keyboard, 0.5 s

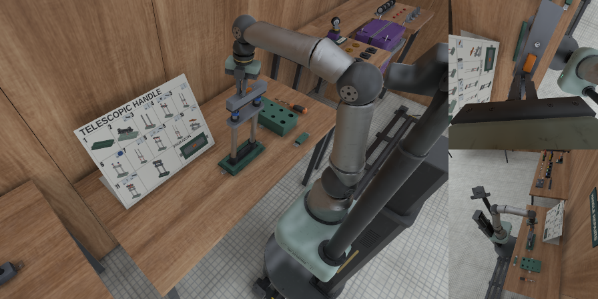R 63 568 795, 0 100 0, 93 0 -36, 8. Base. Camera 1633, 0 74 67, 100 0 0

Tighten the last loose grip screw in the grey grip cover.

> e55 x8
